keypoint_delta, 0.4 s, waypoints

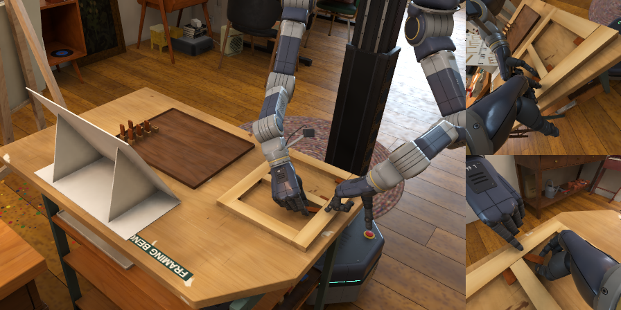R 222 764 870, 53 85 -2, -14 6 -99, 9, tips 15 29 125, 16 60 125, 6 45 63, -10 42 56, -22 42 51. L 324 745 821, -2 99 -16, 79 -8 -61, 69, tips 15 9 124, 15 -105 124, 6 -44 74, -10 -40 66, -21 -39 59. Base. Camera 778, 2 56 83, 100 -3 0

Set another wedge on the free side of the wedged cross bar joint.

R494481501503498502501498494t500498500i499507501m500500500r500500500l501499501 L500499500504501497497501503t500500500i500496498m500500500r500500500l501500499 B500500500
